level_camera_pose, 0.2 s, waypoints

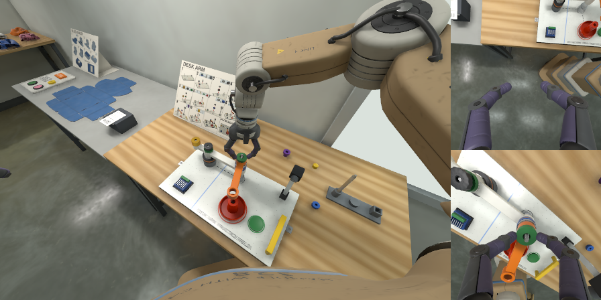R 57 446 363, 0 100 0, 100 0 5, 32, tips 0 -23 145, 0 25 146. L -422 241 174, 14 95 27, 89 0 -45, 50, tips 0 34 146, 0 -33 147. Base. Head -13 49. Camera 1429, 0 75 66, 100 0 0
R514611341500600500600500505032t500500500i500500500 L395560294514595527589500455050t500500500i500500500 B500500500 E500500

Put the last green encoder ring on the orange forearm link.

R514611341500600500600500505017t500508498i500488497 Lt500501500 B501500500 E502499
